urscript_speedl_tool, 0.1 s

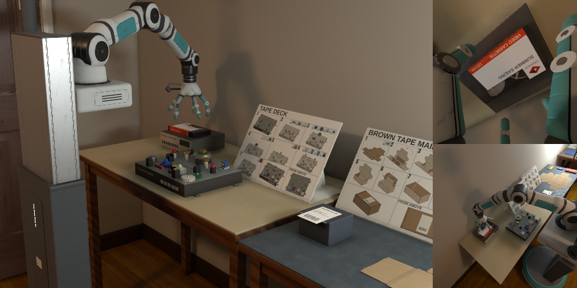R -119 521 2436, 0 100 0, 75 0 66, 142, tips 0 -79 147, 110 -36 132, 47 64 147, -46 64 146, -110 -35 132. Base. Camera 1484, 0 26 96, 100 0 0

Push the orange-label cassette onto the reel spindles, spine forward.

speedl(in_tool([-0.006, -0.004, 0.082, 0.00, 0.00, 0.00]), a=5)
rq_move(26)
set_thumb([0.000, 0.000, 0.000])
set_index([0.000, 0.000, 0.000])
set_middle([0.000, 0.000, 0.000])
set_ring([0.000, 0.000, 0.000])
set_little([0.000, 0.000, 0.000])
set_base([0.000, 0.000, 0.00])
